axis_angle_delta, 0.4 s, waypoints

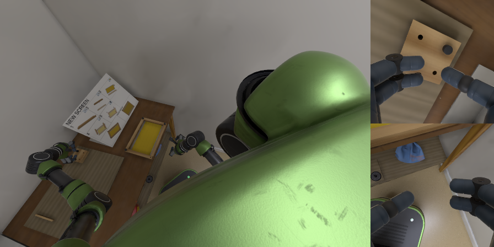R 334 -140 876, 58 3 -82, 33 -92 20, 40, tips 0 -29 130, 12 28 130, -12 28 131. L 664 403 869, 20 7 -98, 85 -51 13, 19, tips 0 19 129, 12 -17 130, -12 -17 131. Base. Head -37 62. Camera 84 -38 1653, 37 -28 -88, -60 -80 0

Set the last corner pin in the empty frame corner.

right position: 0.0 0.0 0.0; gripper: 4.0; thumb: 0.0 0.0 0.0; index: 0.0 0.0 0.0; middle: 0.0 0.0 0.0
left position: 3.4 0.1 -1.1; rotation: -0.27 0.83 0.48 15.1; gripper: 1.9; thumb: 0.0 0.0 0.0; index: 0.0 0.0 0.0; middle: 0.0 0.0 0.0
